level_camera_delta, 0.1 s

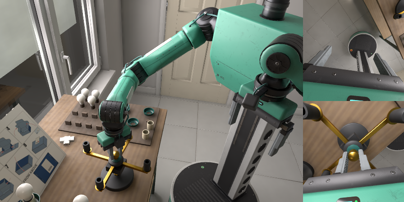R -108 696 585, 0 100 0, 78 0 63, 27. L 260 397 406, 0 100 0, -54 0 84, 110. Base. Camera 840, 2 60 80, 100 -4 0

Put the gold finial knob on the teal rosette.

R501503500500547499490 L500500500500500500500 B500500500
